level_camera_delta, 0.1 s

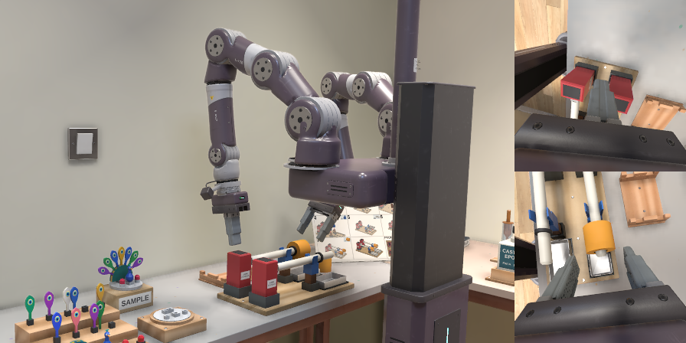R 172 363 1745, -49 81 -32, -69 -14 71, 69. L -50 332 1482, 15 98 -11, -69 18 70, 0. Base. Camera 509, 0 10 99, 100 -2 0

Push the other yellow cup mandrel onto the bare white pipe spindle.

R501504505506501497508 L503502497501500501500 B500500500
